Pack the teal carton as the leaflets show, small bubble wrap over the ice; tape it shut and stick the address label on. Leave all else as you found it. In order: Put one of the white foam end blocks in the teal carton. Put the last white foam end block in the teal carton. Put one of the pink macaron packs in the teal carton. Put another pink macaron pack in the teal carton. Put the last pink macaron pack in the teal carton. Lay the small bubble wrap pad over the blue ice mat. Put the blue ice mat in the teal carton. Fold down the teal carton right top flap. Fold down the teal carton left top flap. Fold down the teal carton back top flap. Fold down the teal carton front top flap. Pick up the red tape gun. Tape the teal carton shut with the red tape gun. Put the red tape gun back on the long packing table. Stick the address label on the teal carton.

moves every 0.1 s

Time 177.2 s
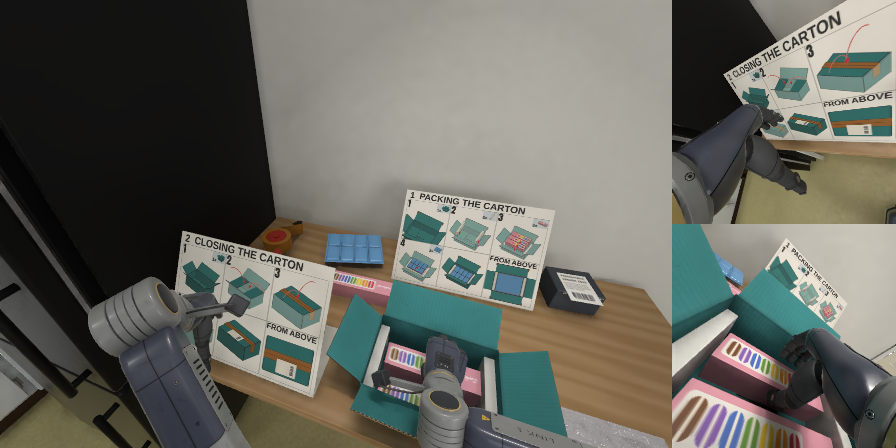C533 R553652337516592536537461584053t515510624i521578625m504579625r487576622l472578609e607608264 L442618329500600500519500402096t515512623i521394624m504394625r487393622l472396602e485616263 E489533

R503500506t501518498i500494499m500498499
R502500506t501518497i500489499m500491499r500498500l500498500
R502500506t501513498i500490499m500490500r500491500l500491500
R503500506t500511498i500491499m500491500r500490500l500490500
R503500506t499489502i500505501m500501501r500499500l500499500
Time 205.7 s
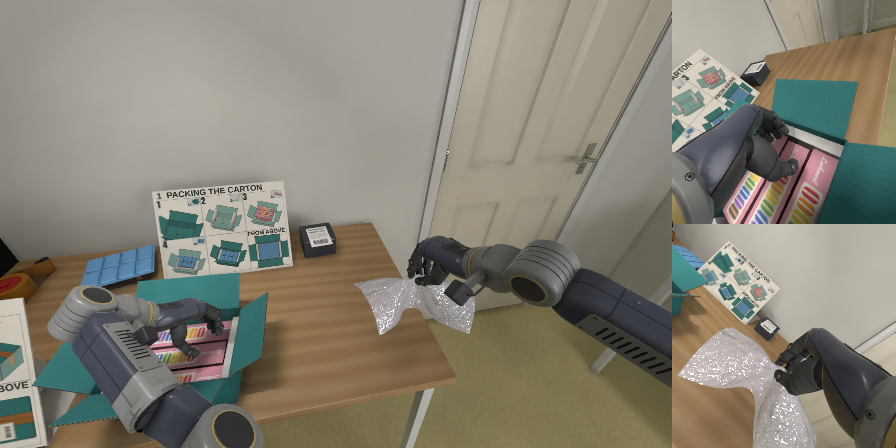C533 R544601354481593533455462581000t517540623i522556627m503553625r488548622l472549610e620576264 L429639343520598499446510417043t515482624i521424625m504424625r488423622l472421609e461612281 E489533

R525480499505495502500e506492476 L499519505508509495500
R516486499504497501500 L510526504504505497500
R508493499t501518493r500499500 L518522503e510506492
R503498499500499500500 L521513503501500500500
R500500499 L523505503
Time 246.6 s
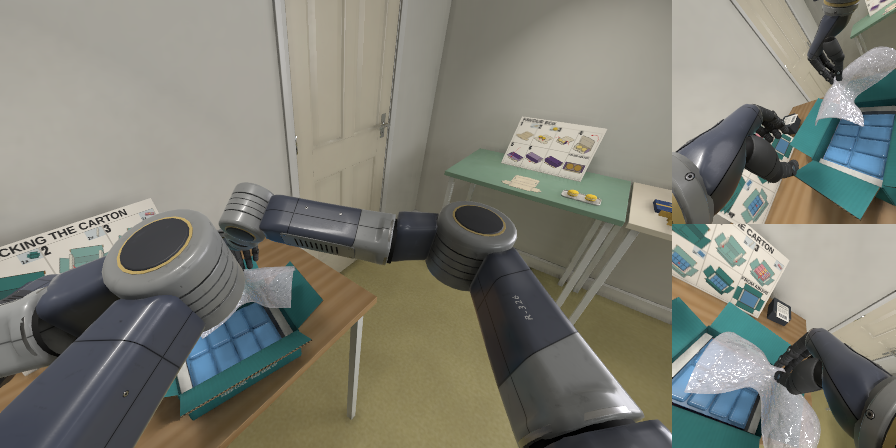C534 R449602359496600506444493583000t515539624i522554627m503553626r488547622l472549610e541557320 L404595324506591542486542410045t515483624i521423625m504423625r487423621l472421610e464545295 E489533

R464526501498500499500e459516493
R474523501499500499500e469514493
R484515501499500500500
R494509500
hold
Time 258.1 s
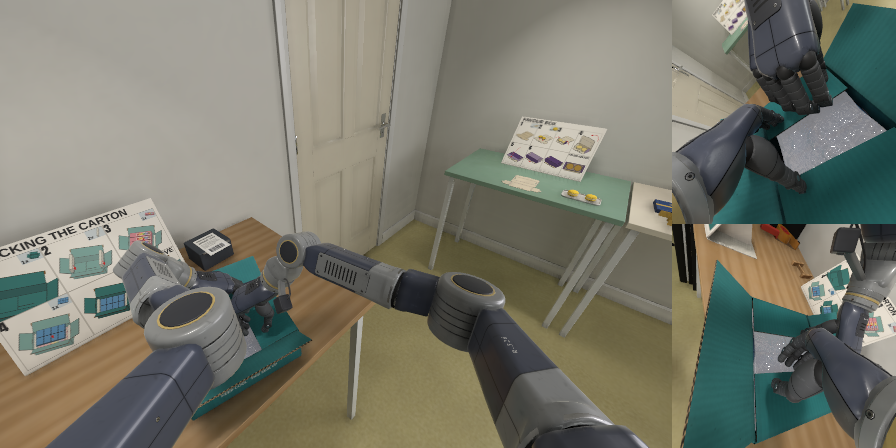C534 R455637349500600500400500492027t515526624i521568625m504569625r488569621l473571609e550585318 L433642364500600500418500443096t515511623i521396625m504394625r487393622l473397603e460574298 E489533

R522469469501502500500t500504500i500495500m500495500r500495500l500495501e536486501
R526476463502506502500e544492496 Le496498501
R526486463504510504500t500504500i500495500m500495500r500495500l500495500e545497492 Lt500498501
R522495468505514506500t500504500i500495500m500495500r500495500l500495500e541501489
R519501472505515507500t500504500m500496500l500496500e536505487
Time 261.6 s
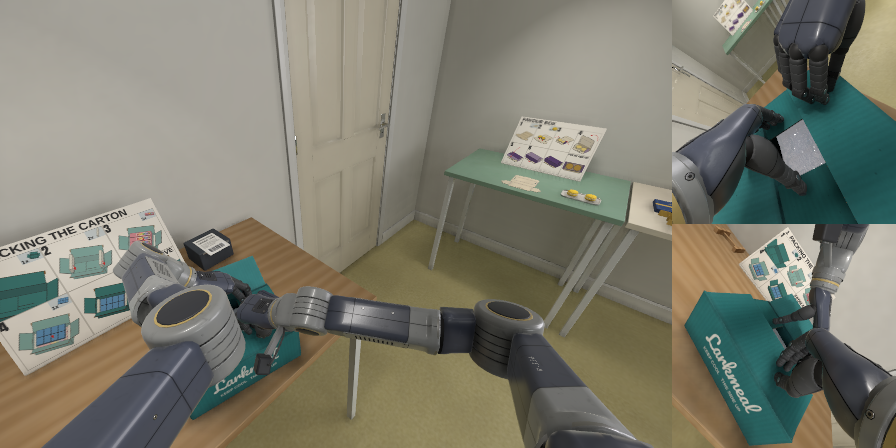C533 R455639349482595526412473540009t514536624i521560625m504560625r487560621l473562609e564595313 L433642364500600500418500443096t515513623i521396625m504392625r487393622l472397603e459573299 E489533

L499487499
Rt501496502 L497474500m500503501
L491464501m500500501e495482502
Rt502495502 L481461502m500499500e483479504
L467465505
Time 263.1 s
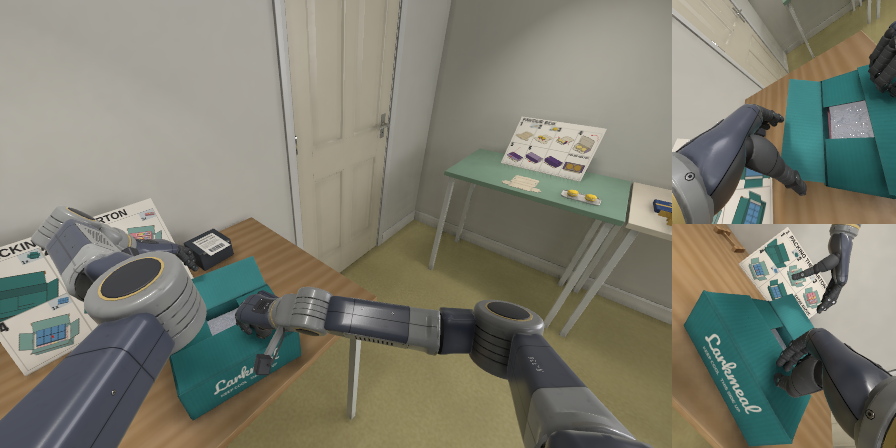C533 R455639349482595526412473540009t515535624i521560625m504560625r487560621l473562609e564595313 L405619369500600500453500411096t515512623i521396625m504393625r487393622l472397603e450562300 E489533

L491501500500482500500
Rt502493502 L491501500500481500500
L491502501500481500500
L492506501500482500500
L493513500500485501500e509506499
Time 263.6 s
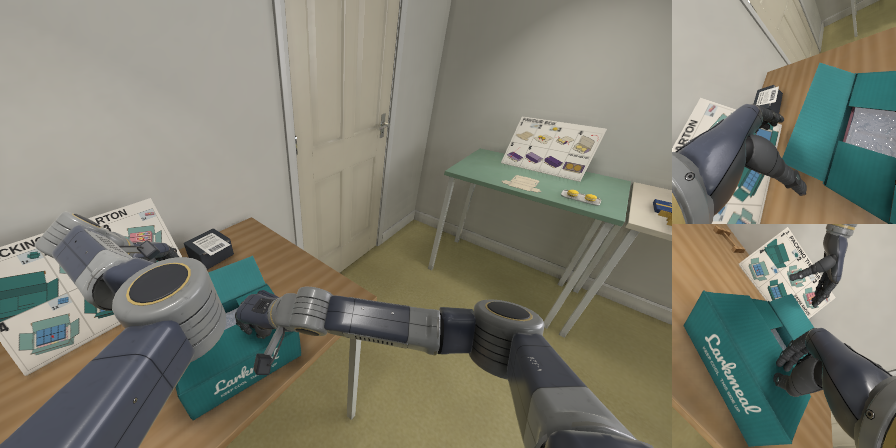C533 R455639349482595526412473540010t515535624i521560625m504560625r487560621l473562609e564595313 L400621370500600500490500400096t515512623i521396625m504393625r487393622l472397603e455564300 E489533

L496526499500491501500
L501532496500496500500
Rt502492501 L508518487
L514499479
L517486476e525489495
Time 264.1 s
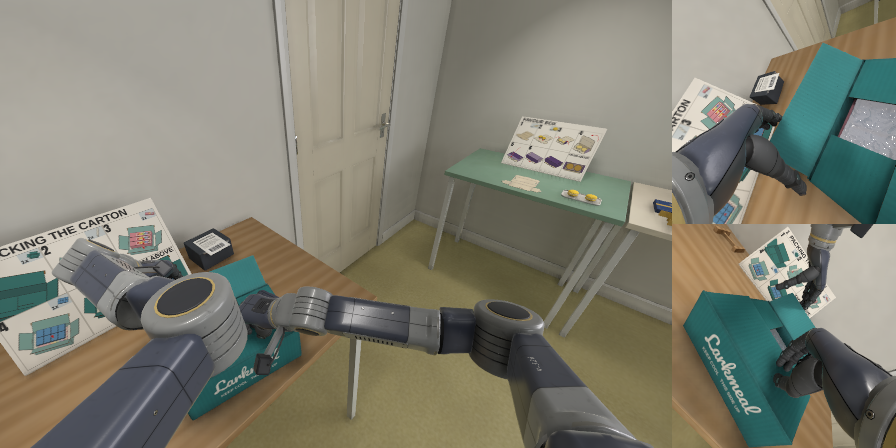C534 R455639349482595526412473540011t515534624i521560625m504560625r487560621l473562609e564595312 L401630365500600500500500400096t515512623i520392623m504393625r487393622l472397603e463568298 E489533

L519483475
L520487473i502505502
Rt502493502 L520492472i503506502
L521500471i503507503e523498491
L521509471i504507502e523501490
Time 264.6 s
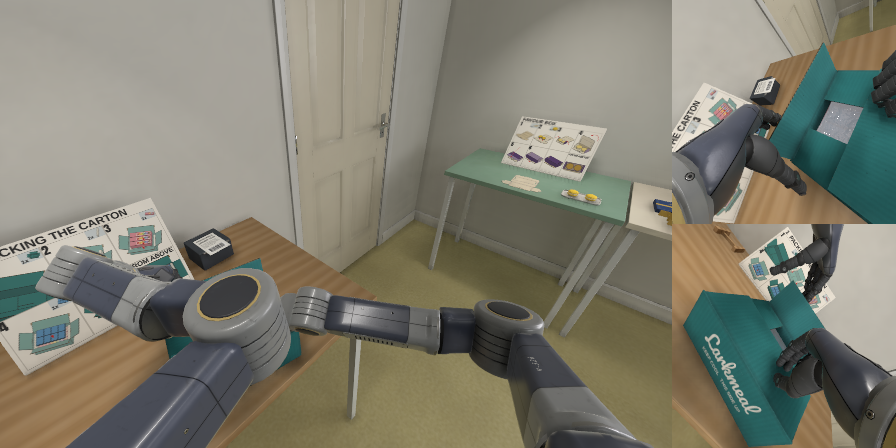C533 R455639349482595526412473540010t515535624i521560625m504560625r487560621l473562609e564595313 L411623352500600502500502400096t515512623i520394624m504393625r487393622l472397603e476563294 E489533

L518516473i503504501e519504491
L516521476e516507493
L513526481i501502501
L510529486
L506529491
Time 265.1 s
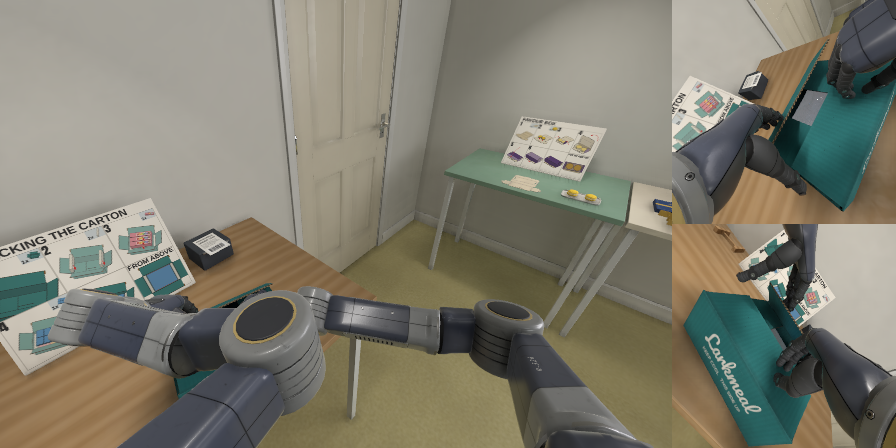C533 R454639349482595526412473540010t515535624i521560625m504560625r487560621l473562609e564595313 L418633341500600501500501400096t515512623i522393624m504393625r487393622l472397603e485567290 E489533

Rt502492502 L503525494i500505502
L501516497
hold
Rt502491502 L499504500i498502500
Li498501500
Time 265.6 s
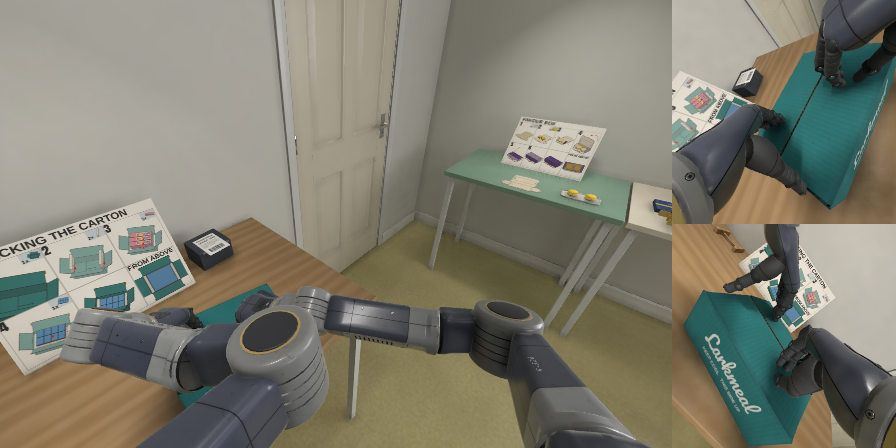C533 R454639349482595526412473540010t515535624i521560625m504560625r487560621l473562609e564595313 L419640340500600501499501400096t515512623i522397625m504394625r487393622l472397603e485571289 E489533

Rt502491503 Li498500500
Lm500500501
Li499499499
Rt502490502
R503501498 L500498500e499496501
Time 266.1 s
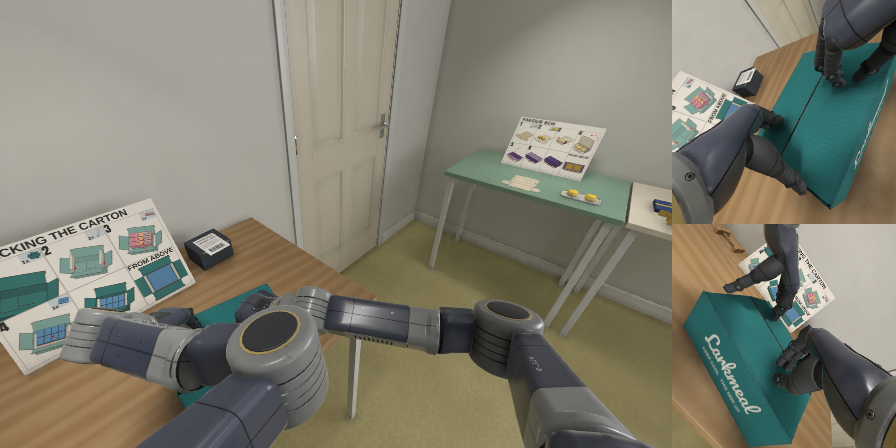C533 R454638349482595526412473539009t515535625i521560625m504560625r487560621l473562609e564595313 L419640340500600501499501400096t515512623i520398625m504394625r487393622l472397603e485571289 E489533

R508491496 L500488500i500496499e500489501
R514478494t501490501 L500474499e500482501
R519464492t500494500e510492500 L500460499i501496498e502478500
R523454491500501500500t499505498e522475502 L498452497501500499500e500475500
R528453491499504501500t498508498e525468502 L490452491504498497500i501498499e493474503
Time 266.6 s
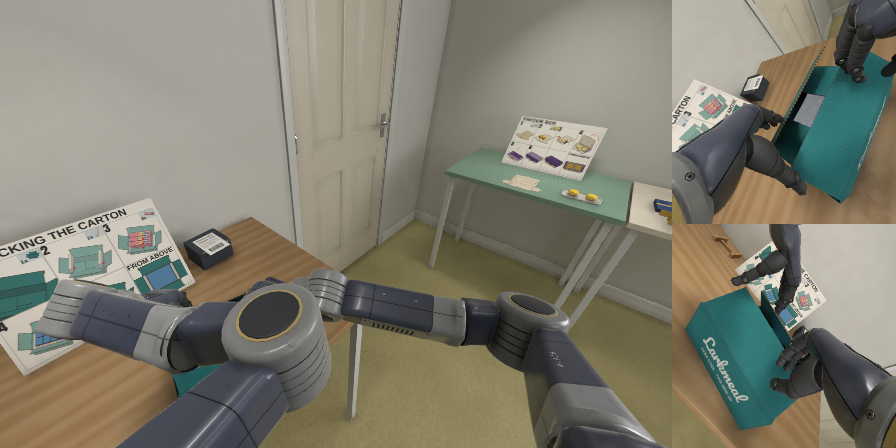C534 R461627346483595526412473540019t517526626i521560625m504560625r487560621l473562609e572588312 L419626339500600500499500400096t515512623i520396625m504394626r487393622l472397603e486561288 E489533

R531459495498509500500 L481460486507496495500i501497499e485476507
R531470499497514500500t499504499 L472475481510494494500i500497499e476483511
R531479503497517501500t500502500 L467487478513492493500e468490514
R531484504496518501500 L465492477514491494500e466493514
R530485504496518500500 L466491476515491496500e464493512
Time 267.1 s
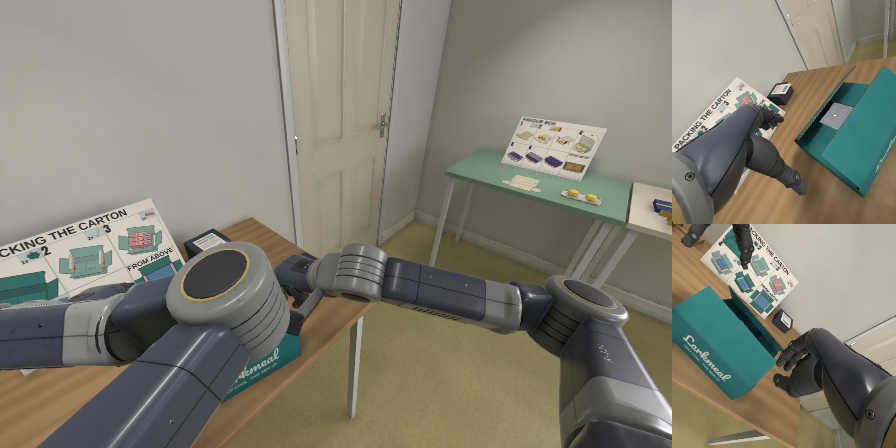C534 R480609346487596525426474562011t515534624i521560625m504560625r487560621l473562609e583581310 L405611330509597522513520403096t515512623i521396625m504394626r487393622l472397603e474553294 E489533

R530485504496518500500 L468490474515491497500
R531484504497519500500 L468490474515490499500
R531484504497519501500 L469490474514489501500
R530485504497518501500 L470490473513489502500e468497505
R530485504496518500500 L471489472513488504500e469497503
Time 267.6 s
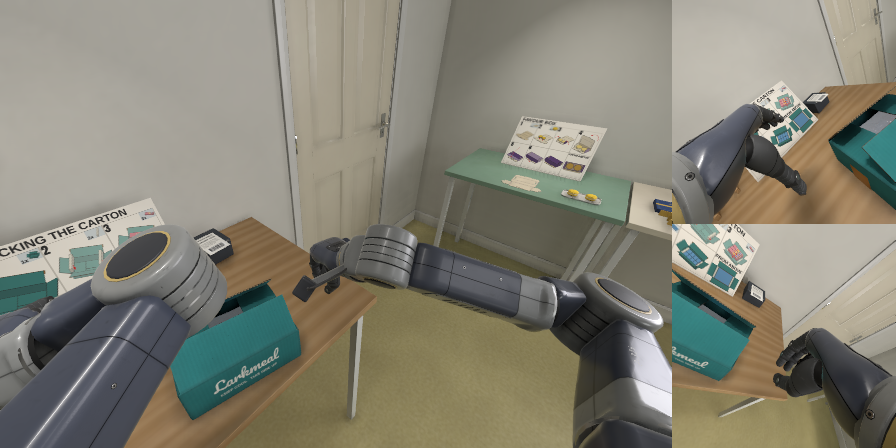C533 R497601349493597522453478585010t515534624i521560625m504560625r487560621l473562609e588577308 L387605318503587549530545416096t515512623i521396625m504394626r487393622l472397603e455551298 E489533

R530485504496518500500 L471489471512488505500e471500503
R531485504497518500500 L472490471511488505500e472501502
R531485505497518500500 L473490471510487506500e474501500
R530485505497518501500 L475489470509486507500e476501498
R531485505496519501500 L476489469508486508500e478501498
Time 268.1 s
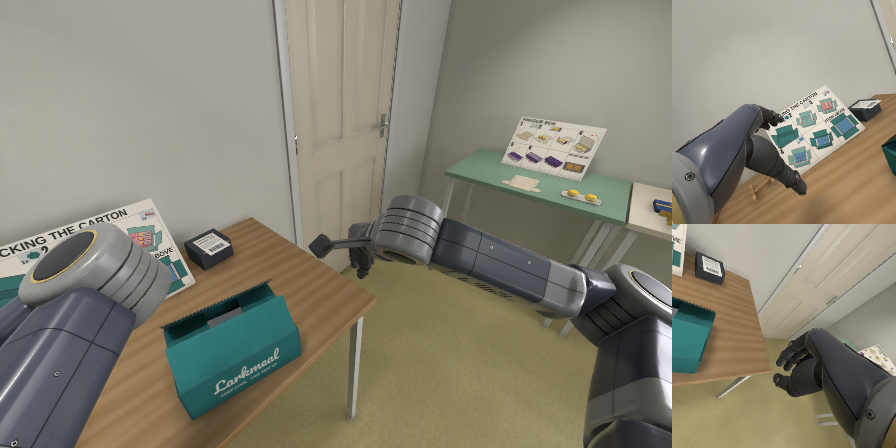C533 R514593352499599517485483597010t515534624i521560625m504560625r487560621l473562609e592572306 L371599303480575564542565437096t515512623i521395625m504394626r487393622l472397603e440551299 E489533

R531485504496519500500 L477490469507486508500e478501497
R530485504497518500500 L479490469507486508500e480501497
R529485504497517501500e505486497 L480490468506486509500e481501497
R526487503497515501500e507481494 L481490468504485509500e484500496
R520489503498511500500e506480495 L483490468503485509500e487500497
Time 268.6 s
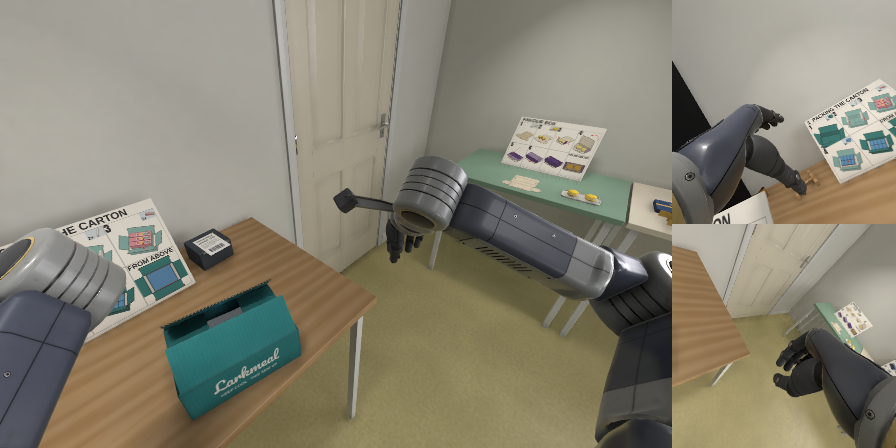C533 R530585354501600510517490598010t515534624i521560625m504560625r487560621l473562609e596564304 L358593286452562562545578457096t515512623i521395625m504394626r487393622l472397603e428552297 E489533

R513493501499507499500e503486497 L484490468503485509500e488500497
R506497500499504500500e501493499 L485491469502485508500e490499497
L487492473502487507500e491500497
L491494480501491506500e493500498
L494497487500494504500
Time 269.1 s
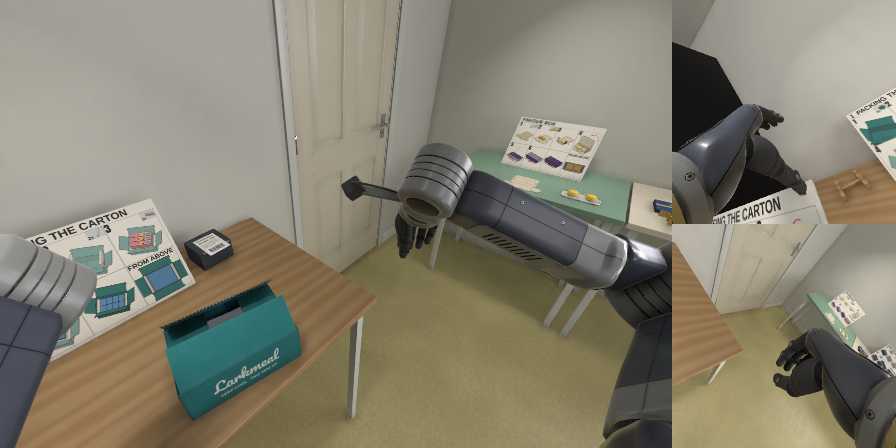C533 R533584355502600508524492597010t515534624i521560625m504560625r487560621l473562609e597560303 L350588271430551550542586471096t515512623i521395625m504394626r487393622l472397603e422552295 E489533

L497498494
hold
hold
L501500499
Le508512505
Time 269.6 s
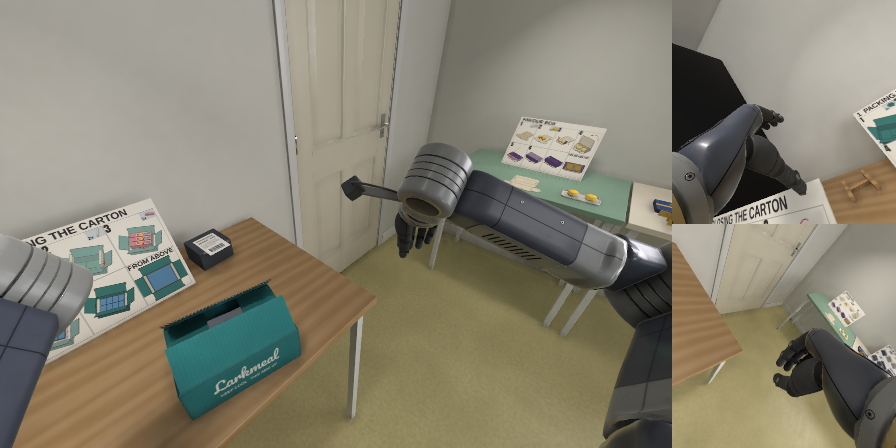C533 R533584355502600508524492597010t515534624i521560625m504560625r487560621l473562609e597560303 L349587270428550548541587472096t515512623i521395625m504394626r487393622l472397603e421552295 E489533

Le516530509
L500500499e520539510
Le519539506
Le520540504
Le521542501
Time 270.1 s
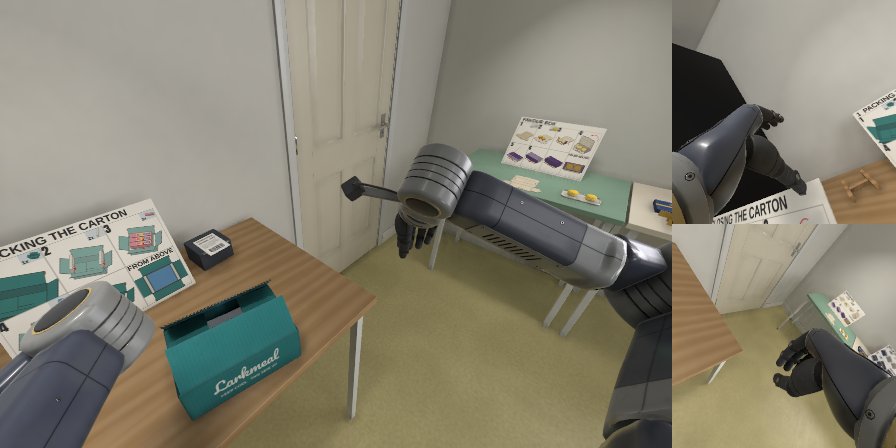C533 R533584355502600508524492597010t515534624i521560625m504560625r487560621l473562609e597560303 L349587270428550548541586472096t515512623i521395625m504394626r487393622l472397603e430571298 E489533

Le520543497
Le520542494
Le520543490
Le519542487
Le517542483
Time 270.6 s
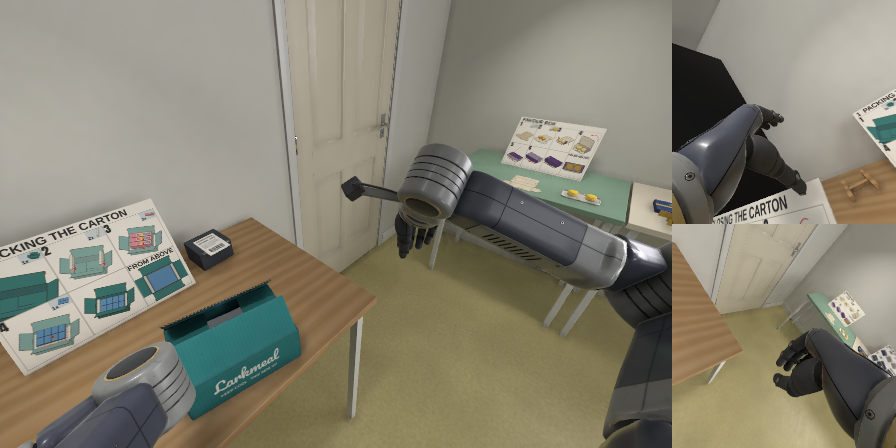C533 R533584355502600508524492597010t515534624i521560625m504560625r487560621l473562609e597560303 L349587270428550548541586472096t515512623i521395625m504394626r487393622l472397603e439595294 E489533

Le517540481
Le516539477
L500499499e515538474
Le513536471
Le512534468
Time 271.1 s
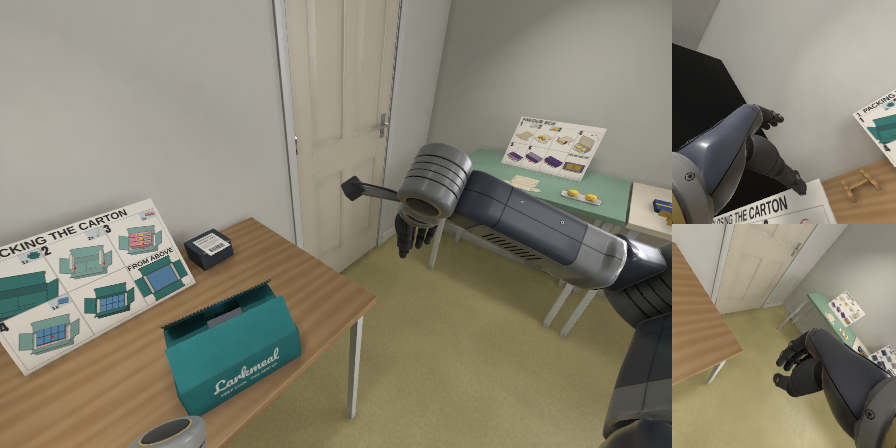C533 R533584355502600508524492597010t515534624i521560625m504560625r487560621l473562609e597560303 L349587270428550548541586472096t515512623i521395625m504394626r487393622l472397603e446616280 E489533

Le510532465
Le508526468
hold
hold
hold
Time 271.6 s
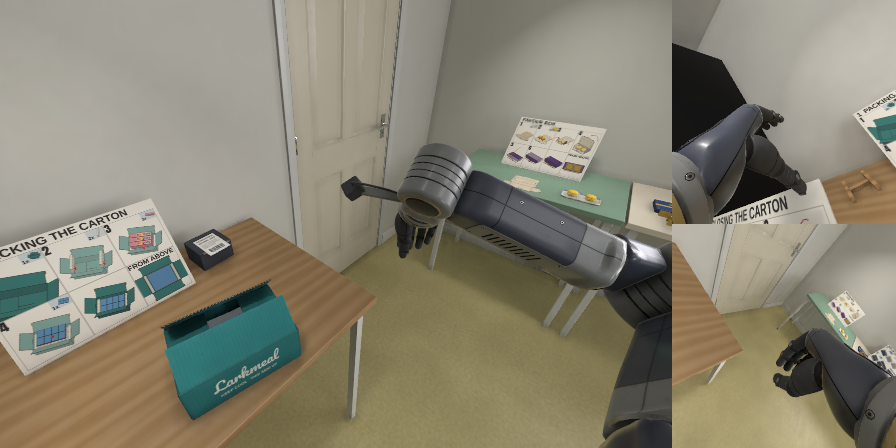C533 R533584355502600508524492597010t515534624i521560625m504560625r487560621l473562609e597560303 L349587270428550548541587472096t515512623i521395625m504394626r487393622l472397603e449626268 E489533

hold
R500496498e499497501 L500496499e502498498
R500488498e499489501 L500488498e502490498
R500480498e499481500 L500480498e501481500
R500475499e499477501 L500476498e500477502
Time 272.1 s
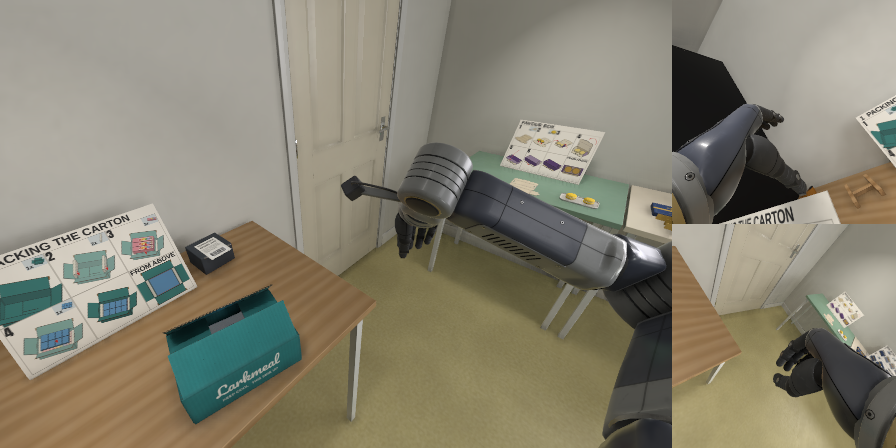C533 R533584355502600508524492597010t515534624i521560625m504560625r487560621l473562609e597560303 L349587270428550548541587472096t515512623i521395625m504394626r487393622l472397603e449627268 E489533

R500475499e499476501 L500475499e500477501
R500478499e500478500 L500478499e502478500
R500485499e500484500 L500485499e504483500
hold
hold
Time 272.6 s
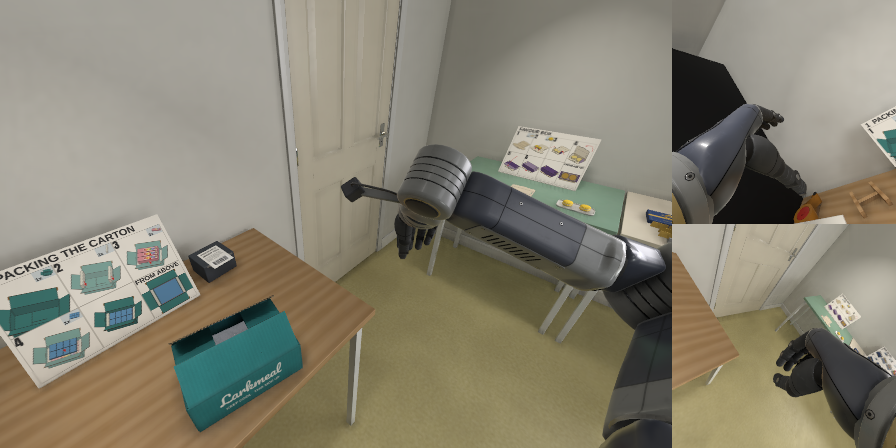C533 R533584355502600508524492597010t515534624i521560625m504560625r487560621l473562609e597560303 L349588270428550548541587472096t515512623i521395625m504394626r487393622l472397603e449626268 E489533

hold
hold
hold
E502500
E515499
E538498
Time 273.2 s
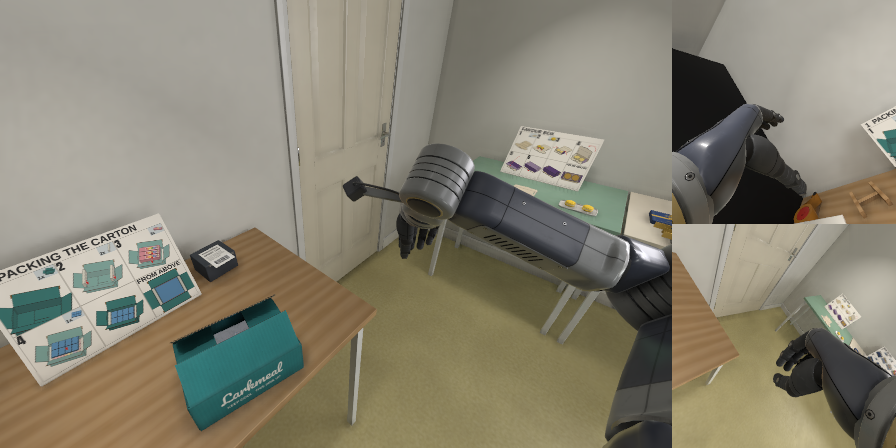C533 R535584354502600508526492596010t515534624i521560625m504560625r487560621l473562609e598560302 L350587272429550549541587471096t515512623i521395625m504394626r487393622l472397603e450627269 E489533

E568497
E598496
E624494
E644493
E658493
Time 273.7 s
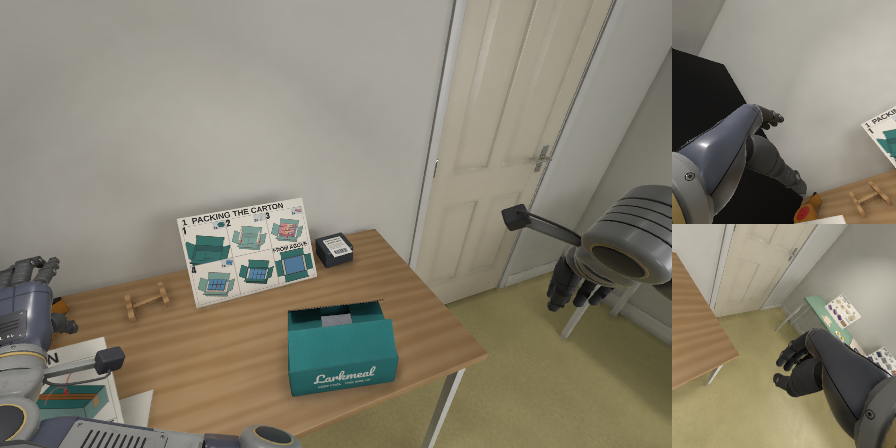C532 R596585319506600506571492570010t515534624i521560625m504560625r487560621l473562609e624561241 L394588341463550578521587454096t515512623i521395625m504394626r487393622l472397603e479627287 E520532

E664492
R499499499 E662492
E653493
E636494
E613495
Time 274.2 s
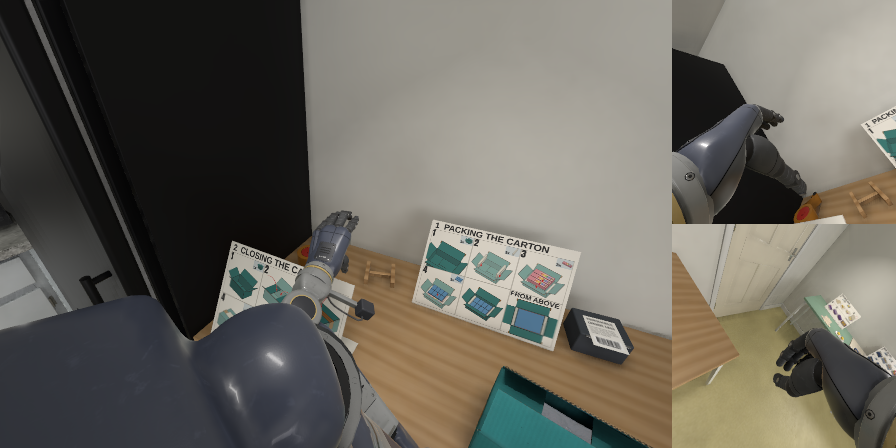C530 R634586213508600500599492493010t515534624i521560625m504560625r487560621l473562609e594562142 L519589380535550579479587454096t515512623i521395625m504394626r487393622l472397603e534628281 E569529

E583496
E551498
hold
hold
hold
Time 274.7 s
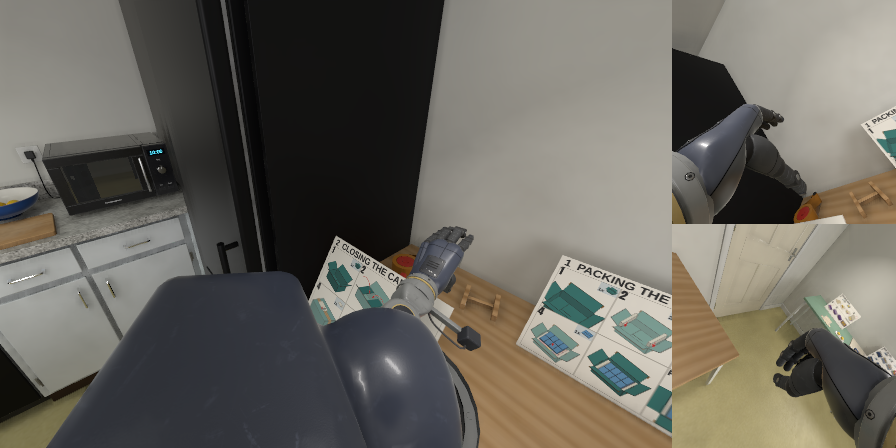C529 R625586174508600497593492464010t515534624i521560625m504560625r487560621l473562609e566562117 L564589367557550565467587462096t515512623i521395625m504394626r487393622l472397603e549629268 E586529

hold
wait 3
E491500
E471501
E444503
E414506
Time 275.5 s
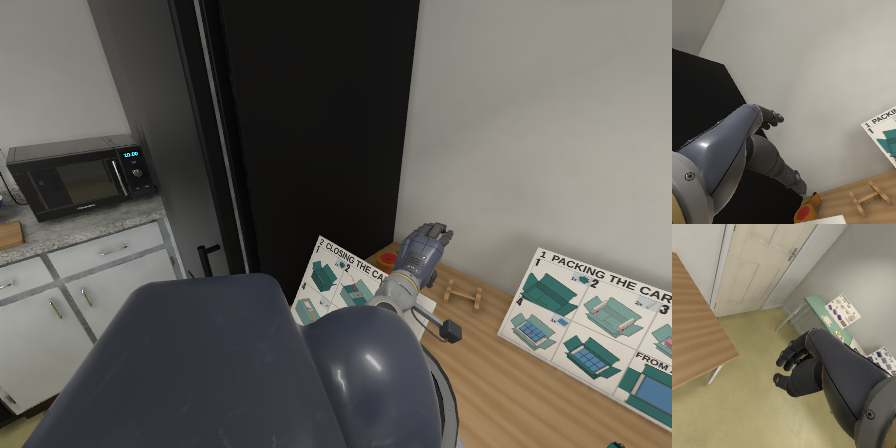C529 R629586187508600498596492473010t515534624i521560625m504560625r487560621l473562609e576562124 L550589373550550571471587459096t515512623i521395625m504394626r487393622l472397603e545629273 E580529

E387508
E364509
E347510
E336510
E332511
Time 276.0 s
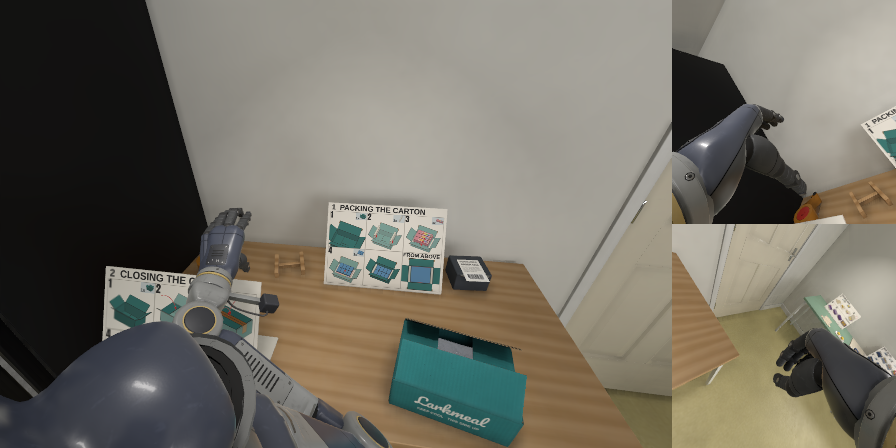C532 R621584283507600504589492544010t515534624i521560625m504560625r487560621l473562609e623561201 L438588369491550586505587450096t515512623i521395625m504394626r487393622l472397603e500627291 E538532

E335511
E345510
E361509
E383508
E411506
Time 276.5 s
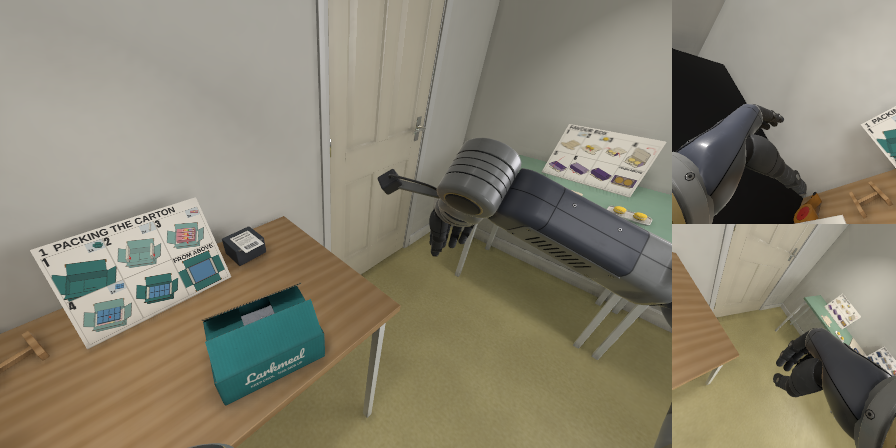C535 R539583353502600508529492595010t515534624i521560625m504560625r487560621l473562609e601560298 L351587278431550552540587470096t515512623i521395625m504394626r487393622l472397603e451626271 E492535

E442504
hold
hold
hold
hold
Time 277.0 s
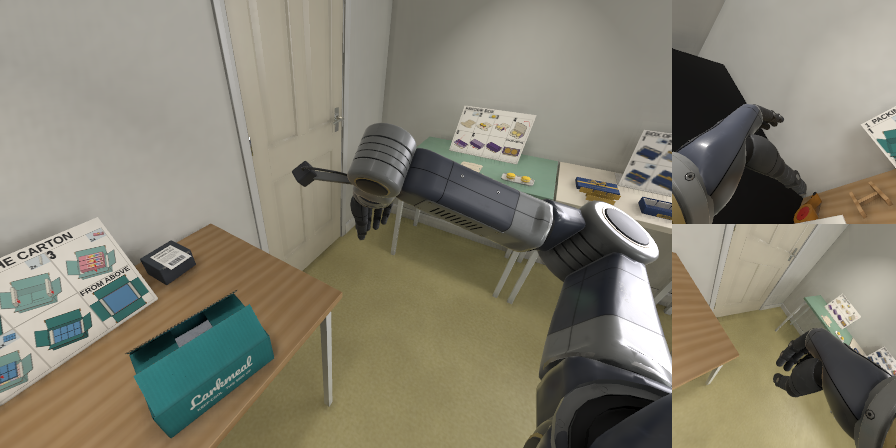C536 R513583359500600508509492599010t515534624i521560625m504560625r487560621l473562609e584559317 L344586247422550537545587478096t515512623i521395625m504394626r487393622l472397603e443625260 E480536

hold
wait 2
B500500502
B500500507
B499501514
L500500498 B499501522
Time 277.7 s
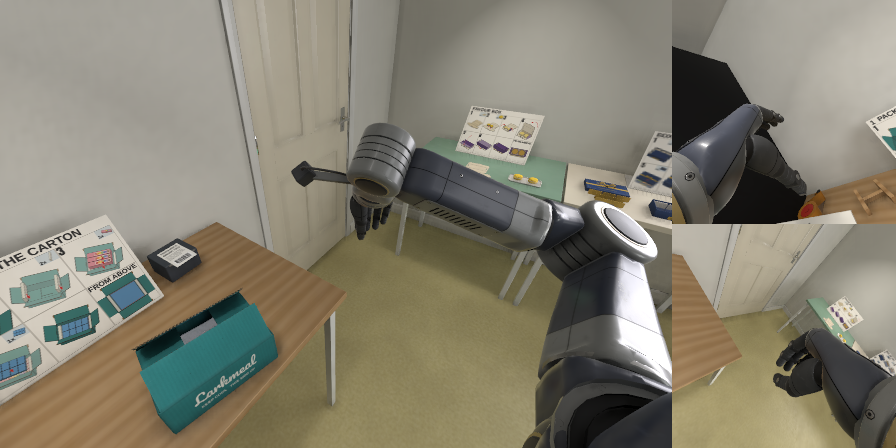C536 R513583359500600508509492599010t515534624i521560625m504560625r487560621l473562609e584559316 L344586247422550537545587478096t515512623i521395625m504394626r487393622l472397603e443625260 E480536

B499502530
B499502537
B498502543
B498503550
B498503556
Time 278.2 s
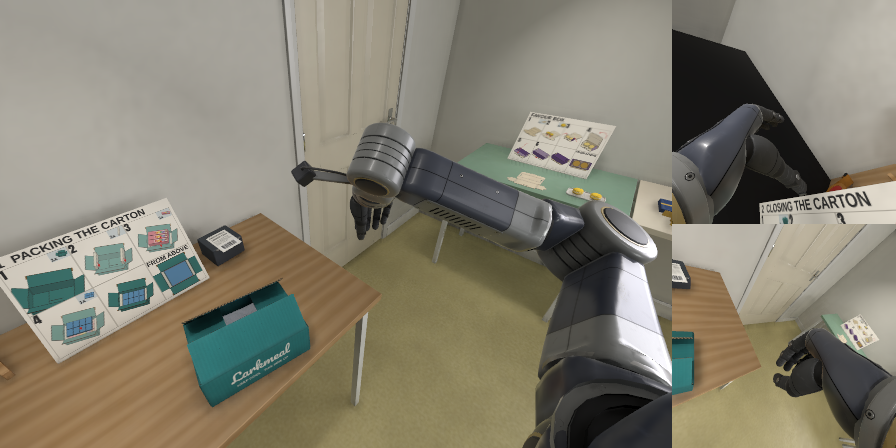C536 R513583359500600508509492599010t515534624i521560625m504560625r487560621l473562609e586559315 L344586247422550537545587478096t515512623i521395625m504394626r487393622l472397603e444625261 E480536

B497503561
B497504566
B497504571
B497504575
B496504578
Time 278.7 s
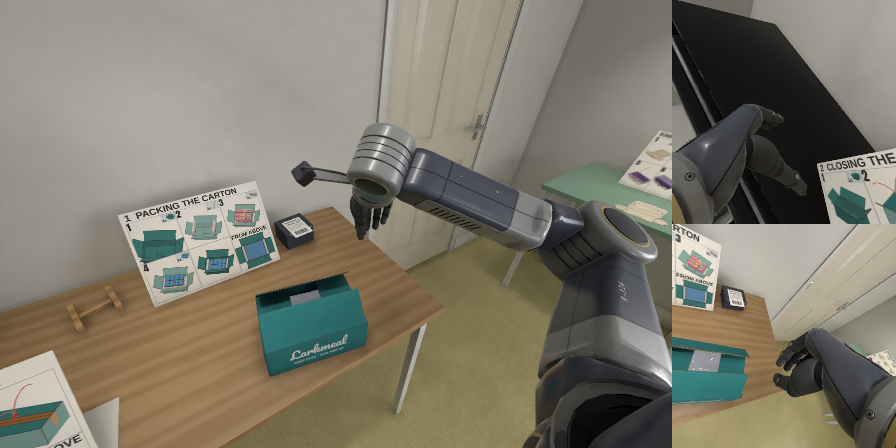C536 R513583359500600508509492599010t515534624i521560625m504560625r487560621l473562609e587559315 L344586247422550537545587478096t515512623i521395625m504394626r487393622l472397603e444626262 E480536

B496504580
B497504582
B497505583
B496505583
B496504583
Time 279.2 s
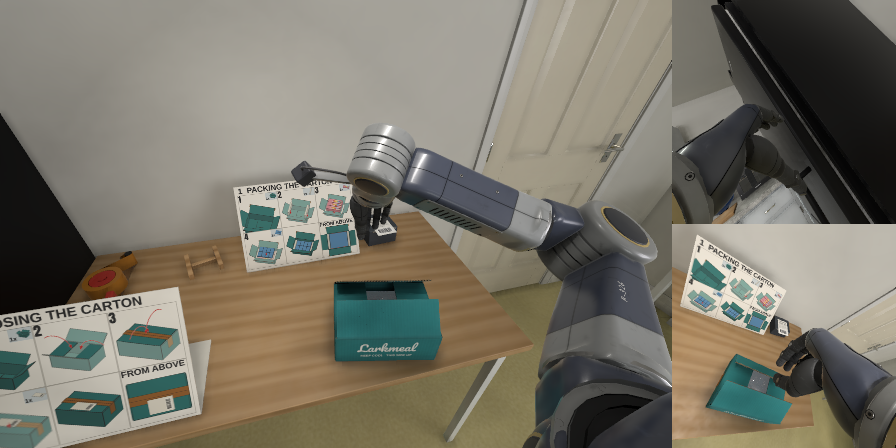C536 R513583358501600508509492599010t515534624i521560625m504560625r487560621l473562609e584559317 L344586247422550537545587478096t515512623i521395625m504394626r487393622l472397603e443625260 E480536

B497504582
B497504580
B496504577
B497504574
B497504570
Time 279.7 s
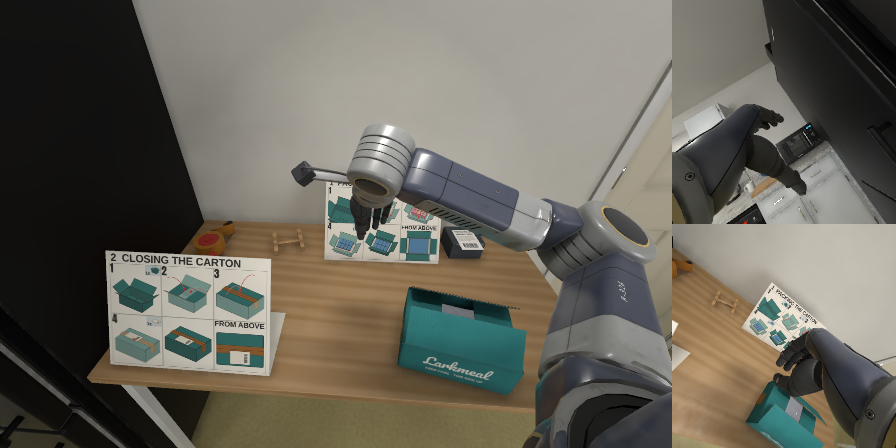C536 R513583359501600508509492599010t515534624i521560625m504560625r487560621l473562609e587559315 L344586247422550537545587478096t515512623i521395625m504394626r487393622l472397603e444626262 E480536

B497504566
B497503561
B498503556
B498503549
B498502543
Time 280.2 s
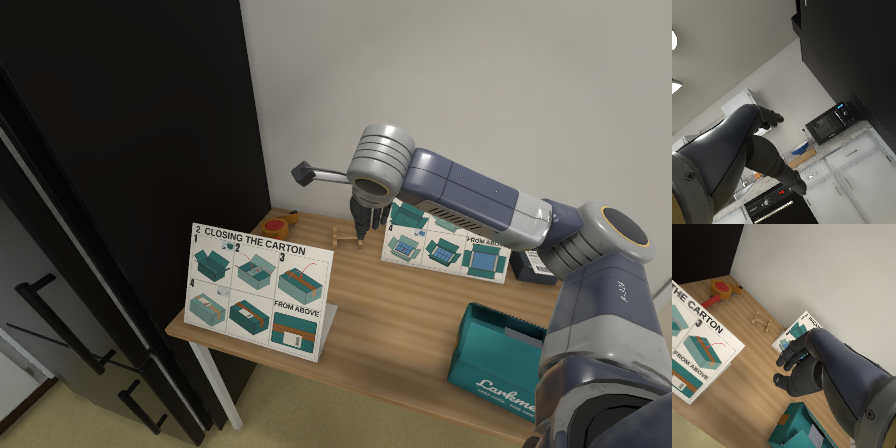C536 R513583359501600508509492599010t515534624i521560625m504560625r487560621l473562609e585559316 L344586247422550537545587478096t515512623i521395625m504394626r487393622l472397603e444626261 E480536

B499502536
B499502529
B499501521
B499500514
B500500507
